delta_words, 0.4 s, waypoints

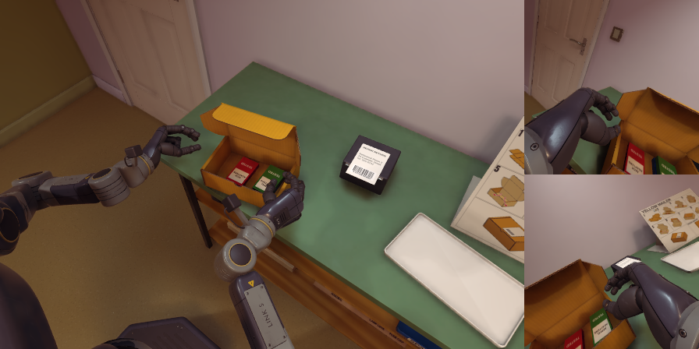R 21 652 468, -6 40 91, 96 -22 16, 15, tips 15 32 124, 24 62 126, 6 62 125, -10 41 64, -22 40 57. L -195 652 597, 85 42 31, 25 21 -95, 16, tips 15 -32 124, 24 -62 126, 6 -62 125, -10 -42 62, -21 -39 57. Base. Camera 1598, -3 80 60, 100 3 0

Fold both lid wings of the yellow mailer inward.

R right 48 up 37 near 7 tipnear 13 ccw 7 tipleft 3 open 9t501496500i500504500m500504499r500500501l501499503 L left 22 up 40 away 28 tipnear 8 cw 4 tipleft 11 open 9t500505500i500496500m500496500r500500503l500500502 B500500500
